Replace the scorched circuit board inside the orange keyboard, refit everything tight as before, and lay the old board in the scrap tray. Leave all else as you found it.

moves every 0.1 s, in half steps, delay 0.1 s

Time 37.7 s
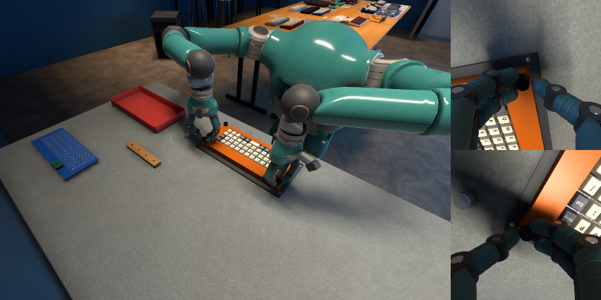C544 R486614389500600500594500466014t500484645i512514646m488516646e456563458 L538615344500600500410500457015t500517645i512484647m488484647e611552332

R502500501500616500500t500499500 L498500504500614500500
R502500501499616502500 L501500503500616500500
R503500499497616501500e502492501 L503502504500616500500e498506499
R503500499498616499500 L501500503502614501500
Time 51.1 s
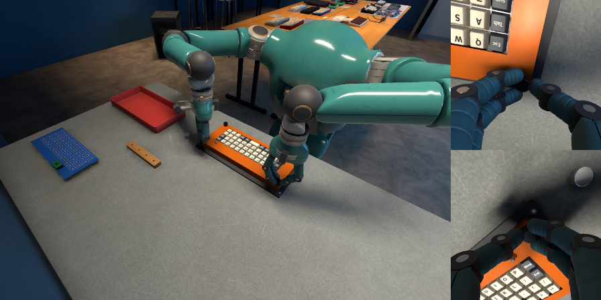C544 R486614388500600500476500597005t500489645i512510646m488512647e457566456 L539615344500600500586500449005t500511645i512489646m488489647e612546334

R500498500500506500500t500503499i500498499m500497499 L500500500500504500500t500498499i500501499m500502499
R500498500500516500500t500499500i500501500m500501500 L500498500500516500500t500501500i500499500m500499500
R500496500500556500500t500498500i500502500m500502500 L498498499500556500500t500502500i500498500m500498500
R500496500500596500500t500497500i500504500m500503500e500492500 L496498498500596500500t500503500i500497500m500496500e499508497
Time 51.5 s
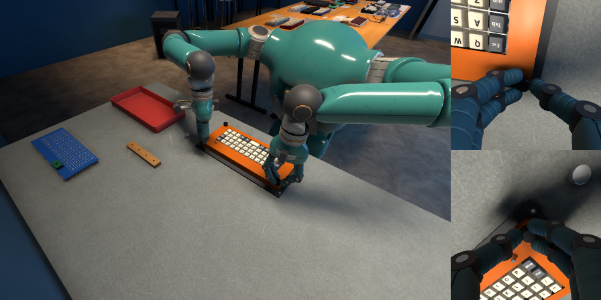C544 R486614388500600500487500599007t500488646i512511646m488513647e457566456 L539615344500600500580500440007t500513646i512488647m488489647e612546333

R498498499500612500500t500497500m500503500 L498498499500612500500t500504500i500496500m500496500
R497500501499616502500i500503500 L498498499500614500500
R499500502499616502500i500502500e500492504 L496500500500616500500i500499500m500498500e496508498
R499500502498616499500 L496502500500616500500
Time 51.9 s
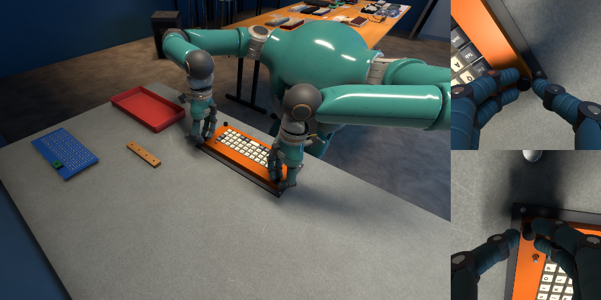C544 R485614388500600500565500576014t500485646i512514646m488517647e457564456 L539615344500600500509500400015t500516646i512484647m488485647e611549333

R498500504498618499500 L496500503500616500500
R498502504499616502500t500499500e500492504 L496500503500616500500e498506499
R499500502499616502500m500499499 L498500504500616500500
R499498502500616500500t500499500 L498500504500616500500
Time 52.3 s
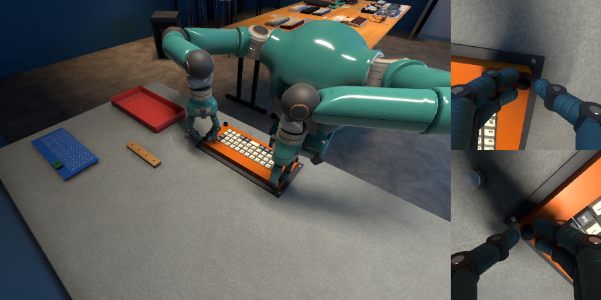C544 R485614388500600500600500497015t500484646i512515646m488517647e457563457 L538615344500600500429500430015t500517646i512484647m488484647e611551332

R501500503500616500500t500499500e500492500 L499500502500616500500
R501502503497616501500 L499500502502614501500e504508497
R503498504497616501500i500501500 L503500504500614500500i500499500
R502498501498616499500 L500498504500616500500
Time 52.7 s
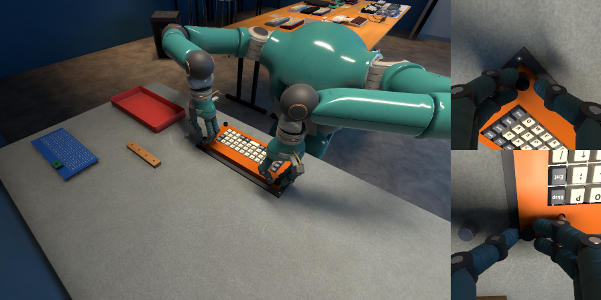C544 R485613389500600500561500421016t500483646i512515646m488516646e457560458 L538615345500600500400500509016t500517646i512484647m488484647e611553332

R502504501500616500500 L503504504500616500500e501508498
R503500499500616500500 L502500501502616501500
R504500500500616500500 L504498502500614500500i500501500
R503500499499616502500e504488497 L504500502500616500500
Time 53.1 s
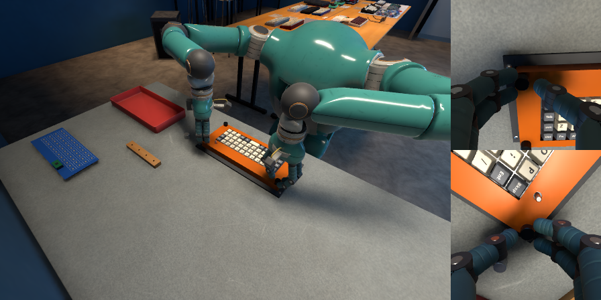C544 R486614389500600500478500402016t500483646i512516646m488516646e457560458 L538615345500600500444500583016t500517646i512483647m488484647e611555331

R501500498499616502500 L503500499500616500500
R501498498497618501500 L503500499500616500500e505504498
R502500496498616499500 L503500499500616500500
R502500496498616499500 L503500499500616500500
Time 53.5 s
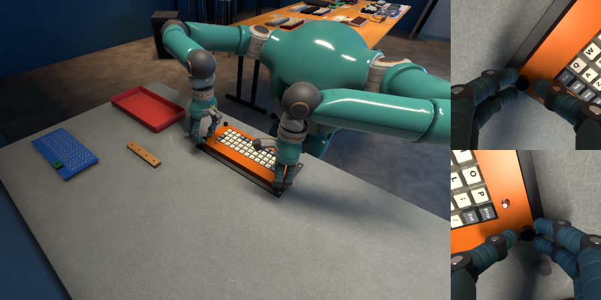C544 R486614389500600500411500455016t500483646i512516646m488516646e457558458 L539615345500600500528500596016t500517646i512484647m488484647e612557331

R501500498499616502500e503488499 L503502499502616501500e505506498
R501500498499616502500 L502500496502616501500
R499502497497616501500 L502502496500614500500
R499504497500608500500e502490501 L499504497500606500500
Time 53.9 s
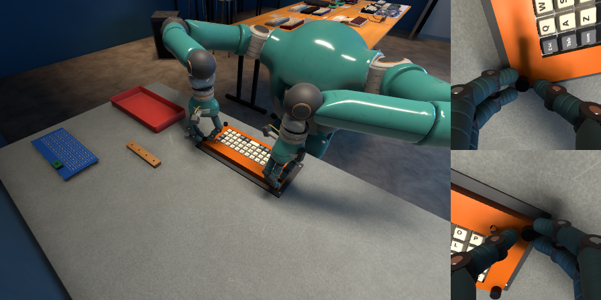C544 R487614388500600500405500530016t500483646i512516646m488516646e458557457 L539615345500600500587500550016t500517646i512484647m488484647e612558331

R498504499500568500500 L498504499500568500500
hold
hold
R500500500500500500500 L500500500500500500500
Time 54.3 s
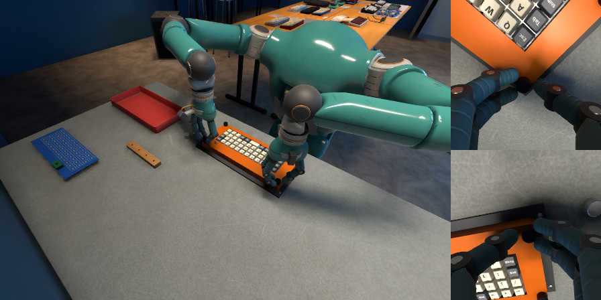C544 R486614388500600500432500574016t500483646i512516646m488516646e458555457 L539616345500600500600500500016t500517646i512484647m488484647e612560330

hold
Rt500504500i500497500m500496500 Lt500495500i500505500m500505500
Rt500505500i500496500 Lm500506500
Rt500505500m500496500 Lt500495500i500505500
Rt500505500i500496500m500501500 Lt500499500i500506500m500501500
Rt500501500i500496501m500501500 Lm500501499
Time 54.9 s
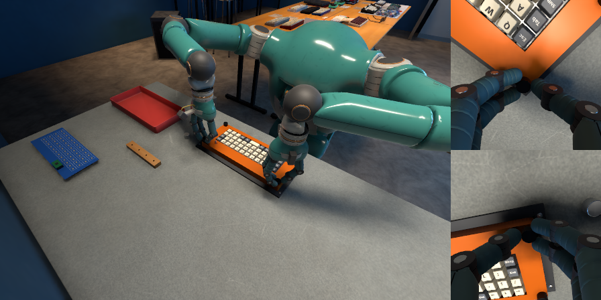C544 R486614388500600500432500573009t500487646i512513646m488513647e458555457 L539616345500600500600500500008t500513646i512489647m488487648e612560330

Lt500497499i500502499m500504499
Rt500504498i500499499m500496499 Lt500492497i500503498m500507497
Rt500508497i500497498m500494498 Lt500490496i500504497m500509497
R500500500500492500500 L500500500500492500500m500508497
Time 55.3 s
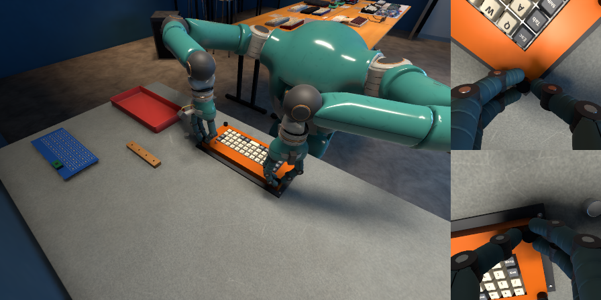C544 R486614388500600500432500573008t500488646i512511647m488514647e458555457 L539616345500600500600500500006t500513646i512490647m488488647e612560330

R502500501500450500500t500508497i500496498 L500498500500452500500i500505498e502492501
R501500503501406498500i500495498m500494498 L499498502500408500500
R500500504501388498500 L498498504500386500500
R500498504502384501500t500508497i500495498 L498498504500382500500e501486503
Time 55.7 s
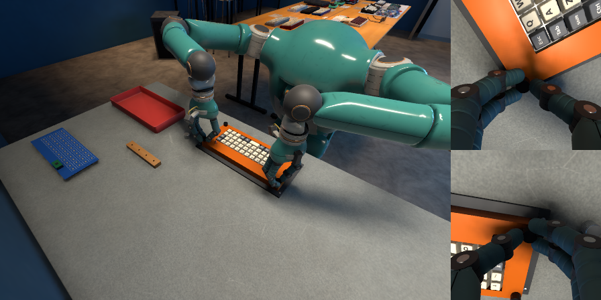C544 R487614388501600500403501524006t500489645i512511646m488513646e458557457 L539616345500600500583500556005t500512645i512490646m488489647e612559331

R498498504502384501500t500509496m500493498 L498498504500384500500t500491496i500506497m500508497
R498498504500382500500t500510495i500494497m500493497e497504505 L499498502498384499500t500490496i500507497m500509497
R496500503500382500500t500511495m500492497 L497498501501384498500t500489495i500508497m500510496
R496500503500384500500 L497498501500384500500
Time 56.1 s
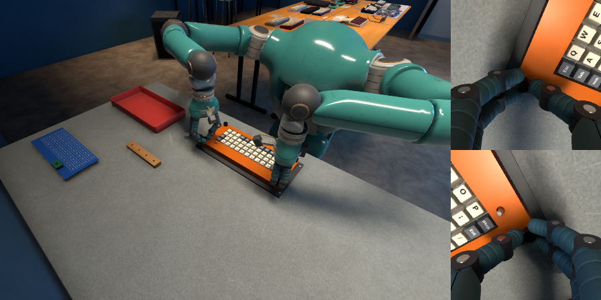C544 R487615389500600500421500439005t500489645i512510645m488512646e457559458 L539616345500600500510500599005t500511645i512490646m488489647e611556331

R495498502503384499500i500495498 L497500501500384500500t500491497i500506498m500509497
R495498502503384499500e497504501 L497498501500384500500t500490496i500507497m500510496
R494498499500384500500 L498498499500384500500i500508497
R494498499500382500500 L498500499500384500500e496490503
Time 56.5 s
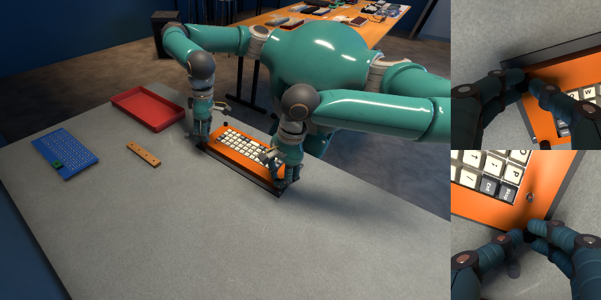C544 R486614389500600500497500400005t500489645i512510645m488512646e457561458 L538615345500600500429500571004t500511645i512490647m488489647e611555331

R495498497500384500500 L498500499500384500500
R496498495500384500500 L499498497500384500500
R496498495500382500500e501502498 L501498498501382498500e495486504
R497498494501382498500 L501500498500382500500
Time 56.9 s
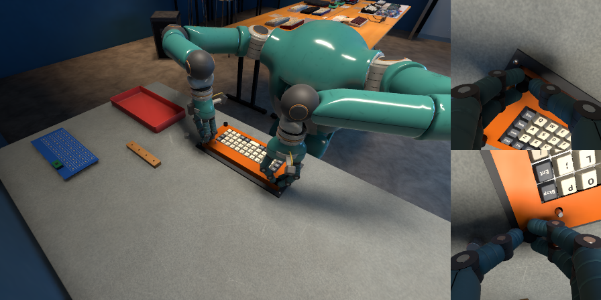C544 R485614389500600500576500435005t500489645i512510645m488512646e456562458 L538616344500600500400500490004t500511645i512491646m488489647e611553332

R498498495501384498500 L501498498500384500500
R499498493500382500500e501502498 L501498498500384500500
R501498494500382500500 L500500500500384500500
R501500494500384500500 L502500501500384500500t500491496i500506497m500508497
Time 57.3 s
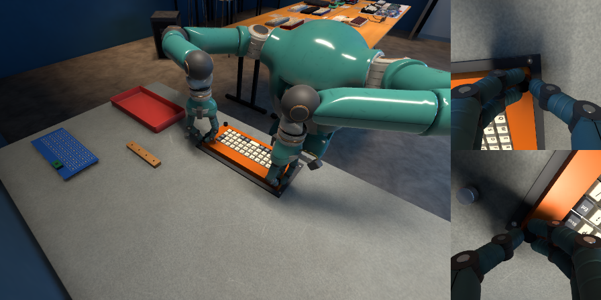C544 R485614388500600500598500518005t500489645i512510646m488512646e457563457 L538615344500600500444500417004t500511646i512491647m488489647e611550332

R503500495501384498500 L502500501500382500500t500490496i500507497m500509497
R505498496501382498500 L502500501500382500500t500489495i500507497
R505498496500382500500e500502496 L502498501500384500500e504486505
R505498498500382500500 L502498501500384500500
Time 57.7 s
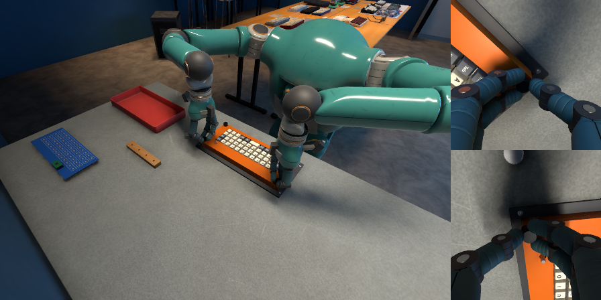C544 R485614388500600500549500587005t500490645i512510646m488513646e457565456 L539615344500600500528500404004t500511646i512491646m488489647e612548333

R505498498501382498500 L502498501500382500500
R504500500501392498500e500500500 L501500503500392500500
R504498500500432500500 L501500503500434500500
L500500500500476500500
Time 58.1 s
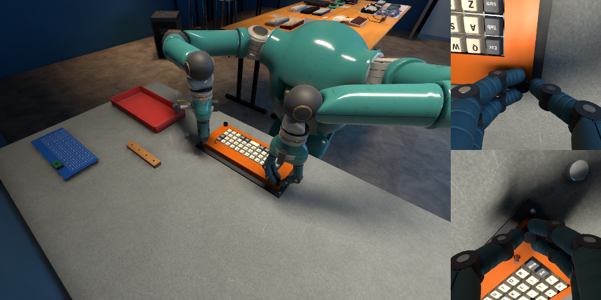C544 R486614387500600500481500598005t500490645i512510646m488513646e457566456 L539615344500600500583500445004t500511646i512491646m488489647e612547333

R502500501500496500500 Lt500491496i500506498m500508497
Rt500508496i500496498m500493497 Lt500492496i500505498m500507497
R502498501500502500500t500507497i500496499m500495498 Lt500493497i500504498m500505498
R502498501500506500500t500502499i500499499m500498499 L500498500500504500500t500498499i500502499m500502499
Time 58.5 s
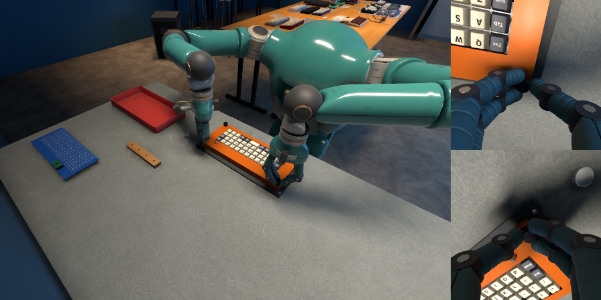C544 R486614387500600500476500597005t500489645i512510646m488513646e457566456 L539615344500600500586500449005t500512645i512491646m488489647e612546334

R500496500500516500500t500499500i500501500m500501500 L500496500500516500500t500501500i500499500m500499500
R499496502500554500500t500498500i500502500m500502500 L498496499500556500500t500502500i500498500m500498500
R499496502500594500500t500497500i500503500m500503500 L499496497500596500500t500503500i500497500m500496500e498504499
R497498501497610501500i500503500m500503500 L499498497500612500500t500504500i500496500m500495500
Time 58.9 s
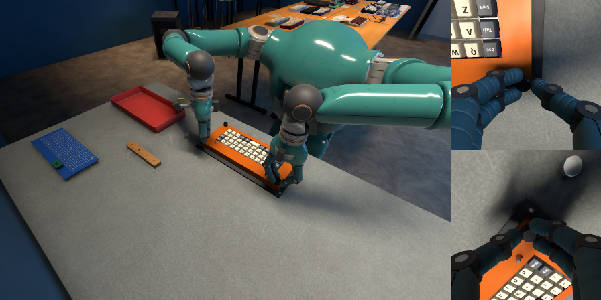C544 R486614388500600500516500599010t500487646i512512646m488515646e457565456 L539615344500600500558500419010t500514646i512488647m488487647e612547333

R497500501497612501500t500498500i500503500m500501500e499490506 L498500499500614500500i500496500
R497500501500614500500 L498502499500616500500
R496500503500614500500i500501500m500499500 L496500498500614500500m500499500
R498504504500614500500t500498500 L496502500500614500500
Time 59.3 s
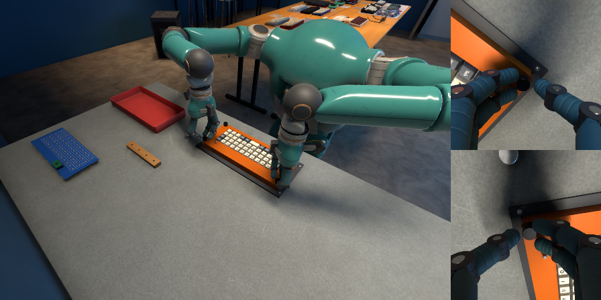C544 R485614388500600500585500553014t500485646i512515646m488516647e457564457 L539615344500600500476500403016t500517646i512484647m488483647e611549333

R498500504499614502500e498488508 L497500501500616500500
R500500504499612502500i500501501 L499500502500614500500
R501498503498612499500 L496500503502614501500e498508499
R501500503498614499500e499498502 L496500503502616501500
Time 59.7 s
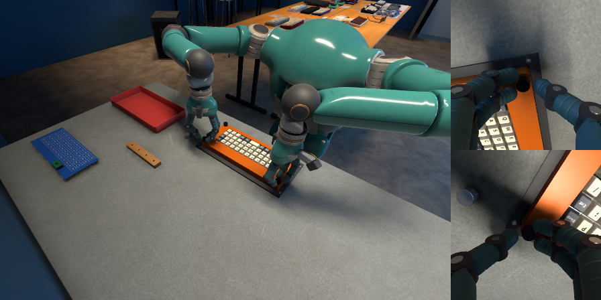C544 R485614389500600500595500470016t500483646i512516647m488516647e457563458 L538615344500600500410500456017t500517646i512484647m488483647e611552332

R501500503499614502500 L499498502499616502500
R504498502499614502500e501488503 L501498503499616502500e501506498
R504500502498612499500 L501500503500614500500
R504500502498614499500 L501500503500616500500
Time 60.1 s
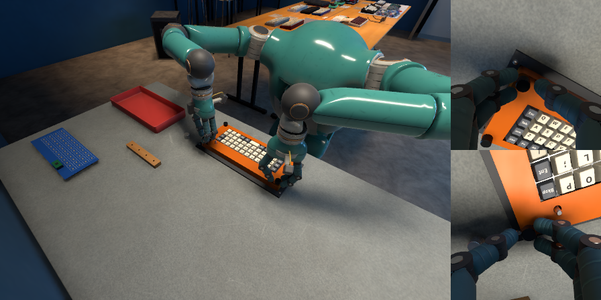C544 R486614389500600500540500408016t500483646i512516647m488516647e457561458 L538615344500600500409500541017t500517646i512484647m488483647e611554332

R502502501500614500500e502490501 L501502503500616500500e501508498
R503500499499612502500 L501500503500614500500
R503498499497614501500 L504500502500616500500
R504500497498614499500 L504500502500616500500e503504499
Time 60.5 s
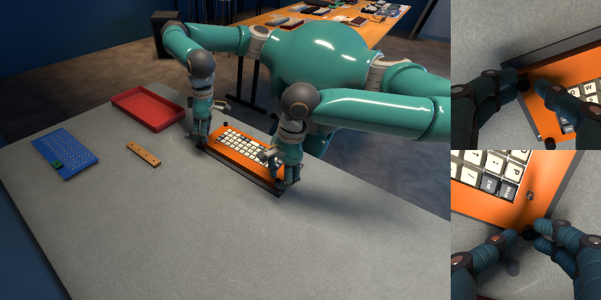C544 R486614389500600500466500406016t500483646i512516647m488516647e457560458 L538615345500600500463500593017t500517646i512484647m488483647e611555331

R504500497500614500500e504486497 L502500501502616501500
R502500496500612500500 L503500499502616501500
R499500497497614501500 L504500497500614500500
R499502497499614502500 L503502499500614500500
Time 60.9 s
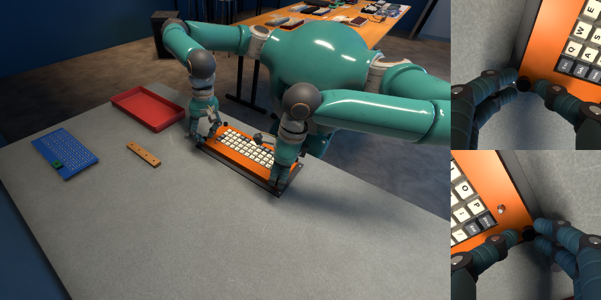C544 R487614388500600500403500476016t500483646i512516647m488516647e457558458 L539615345500600500557500582017t500517646i512484647m488483647e612558331

R499504497500604500500 L502504501500608500500e503504499
R501504498500566500500 L503504499500568500500
L501500498500524500500
hold
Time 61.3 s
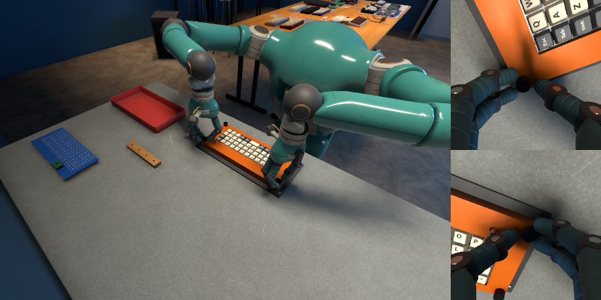C544 R487614388500600500403500526016t500483646i512516647m488516647e458558457 L539615345500600500590500543017t500517646i512484647m488483647e612558331

R500500500500500500500
hold
Rt500505500i500495500m500496500 Lt500495500i500505500m500505500
Ri500494500m500495500 Lt500494500i500506500m500506500
Rt500505500m500495500 Lt500494500m500506500
Rt500505500i500494500m500495500 Lt500494500i500506500m500507500
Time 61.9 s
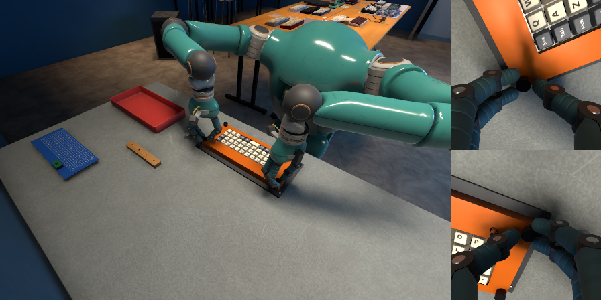C544 R487614388500600500403500526009t500487646i512513647m488513647e458558457 L539615345500600500590500543009t500513646i512487647m488487647e612558331

Rt500503499i500497499m500498499 Lt500498499i500502499m500502499
Rt500507497i500495498m500496498 Lt500494497i500505498m500505498
Rt500510495i500492496m500493497 Lt500490495i500508496m500507496
Rt500511495i500491496m500492497 Lt500488494i500509496m500509496
R500500500500492500500t500512495i500491496m500491497 L499500502500492500500t500489495
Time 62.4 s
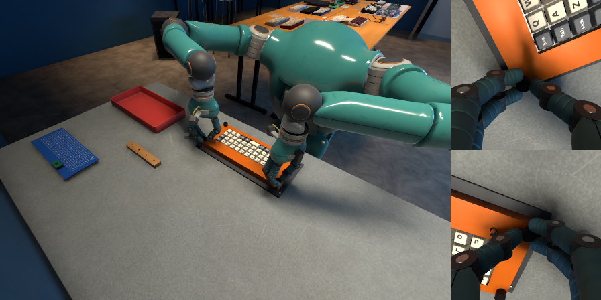C544 R487614388500600500403500526006t500489645i512511647m488511647e458558457 L539615345500600500590500543005t500512645i512489647m488490647e612559331

R499500502500454500500t500511495e500498500 L499500502500452500500t500489495i500509497
R501498503500412500500 L497500501500408500500
R501500503500392500500 L496500503500390500500
R498500504501390498500e498504504 L496498503500388500500e497500501
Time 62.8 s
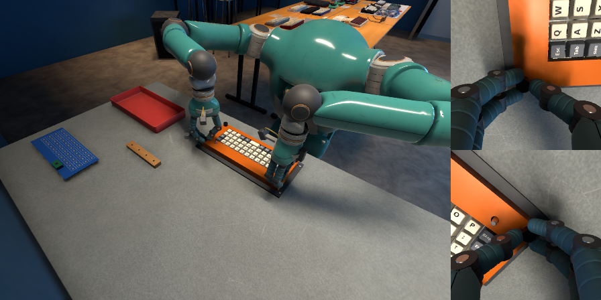C544 R487614389500600500404500470005t500489645i512510646m488511647e457559458 L539615345500600500552500585004t500511645i512490647m488490647e612557331

R496498503501388498500t500510496i500493497m500493497 L497498501500386500500
R496498503500388500500t500511495i500492497m500492497 L496498500500384500500
R497498501502388501500 L496500500500384500500e498484504
R497498501502388501500 L496500500500386500500
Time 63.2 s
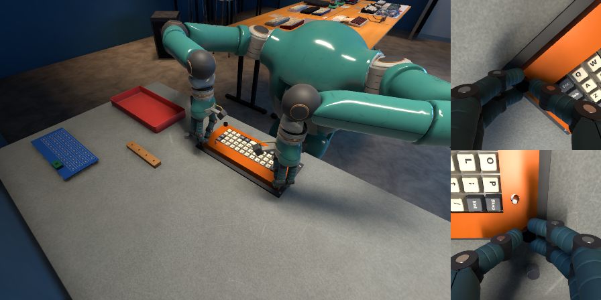C544 R486614389500600500458500409005t500489645i512510646m488510646e457560458 L538615345500600500469500595004t500511645i512490647m488490647e611556331

R496498500501388498500e497502501 L496498498500386500500
R496500500501390498500 L496498498500386500500
R496500498502388501500 L497500496500384500500
R496498498502388501500 L497500496500386500500
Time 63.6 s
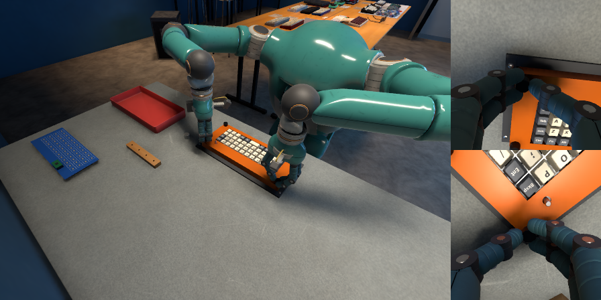C544 R486614389500600500541500409005t500489645i512510646m488510646e457562458 L538615345499600500407499537004t500511645i512490647m488490647e611554332

R496498498501388498500e499500502 L499500497500386500500
R497500496501388498500 L499500497501386498500
R499500497500388500500 L501500498501386498500e498486504
R500498496502388501500 L501500498500384500500
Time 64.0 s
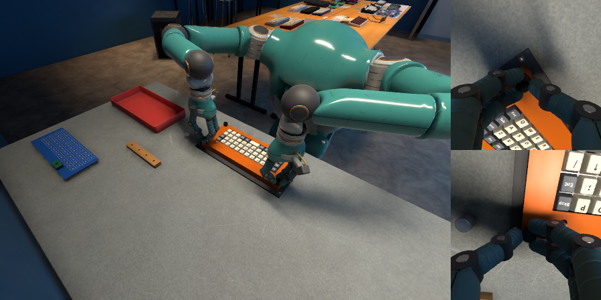C544 R485614389500600500596500470004t500489645i512510646m488510647e456563458 L538615344500600500411500454004t500511645i512490647m488490647e611552332

R500500496502388501500 L502500496498384499500
R502500496501388498500 L502500496500386500500
R501500498501388498500e501502498 L503500499500386500500e503486504
R501500498500388500500 L503500499500386500500
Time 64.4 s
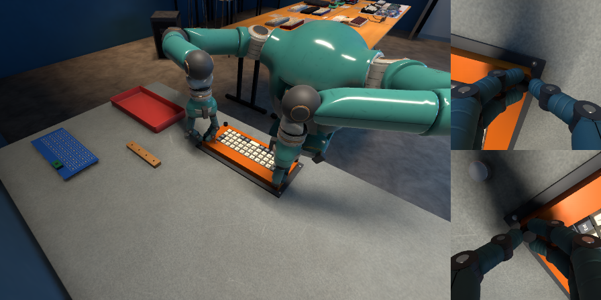C544 R485614388501600500585500552004t500489645i512510646m488511647e457564457 L538615344500600500478500402004t500511645i512490647m488490647e612550333

R502500496500388500500 L503500499500384500500
R504502497502390501500 L502500501501386498500
R503500499502388501500e502502496 L502500501501386498500e500486504
R503500499501396498500 L502500501500394500500
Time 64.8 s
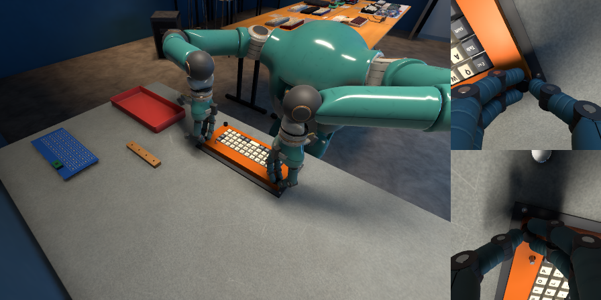C544 R486614388500600500517500598004t500489645i512510646m488511647e457565456 L539615344500600500560500420004t500511645i512490647m488490647e612547333

R502500501500434500500 L502498501500434500500
L500500500500476500500
hold
L500500500
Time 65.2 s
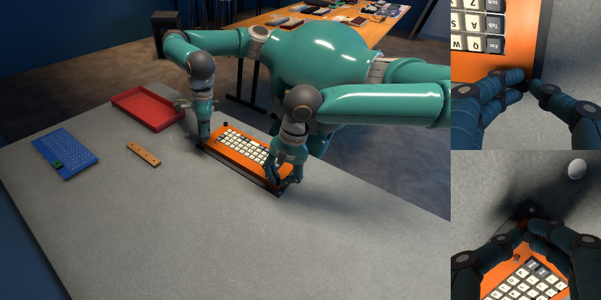C544 R486614388500600500488500599004t500489645i512510646m488511647e457566456 L539615344500600500581500442004t500511645i512490647m488490647e612546333

Rt500508497i500494498m500494497 Lt500492497i500506497m500506498
Rt500503499i500498499m500498499 Lt500497499i500502499m500502499
Rt500499500i500501500m500501500 Lt500501500i500499500m500499500
Rt500498500i500502500m500502500 Lt500502500i500498500m500498500
Rt500497500i500503500m500503500 Lt500503500i500497500m500497500
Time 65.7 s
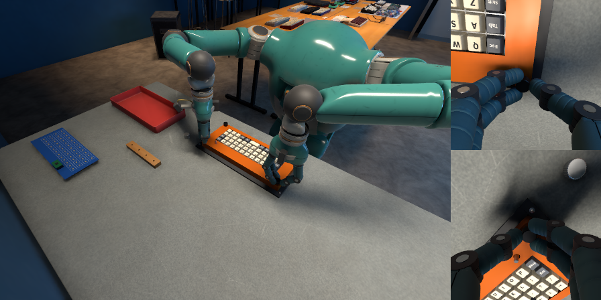C544 R486614388500600500489500599007t500488646i512511647m488512647e457566456 L539615344500600500581500442007t500512646i512489647m488489647e612546334

Rt500496500i500504500m500504500 Lt500504500i500496500m500495500
Rt500494500i500507500m500507500 Lt500506500i500492500m500492500
Rm500505500 Lm500494500
Ri500504500 Li500496500m500497500
